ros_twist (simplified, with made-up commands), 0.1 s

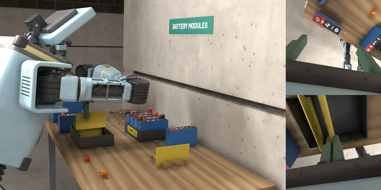R 331 -54 126, 0 -1 -100, -30 -95 1, 2. L 426 384 321, 0 0 -100, 0 -100 0, 110. Base. Camera -476 -1334 495, 66 73 -17, 74 -67 3

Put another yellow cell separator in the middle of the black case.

right_twist: {linear: {x: -0.002, y: 0.002, z: -0.033}, angular: {x: 0.00, y: 0.00, z: 0.00}}
right_gripper: {position: 0.000}
left_twist: {linear: {x: 0.000, y: 0.000, z: 0.000}, angular: {x: 0.00, y: 0.00, z: 0.00}}
left_gripper: {position: 0.110}
cmd_vel: {linear: {x: 0.000, y: 0.000}, angular: {z: 0.00}}
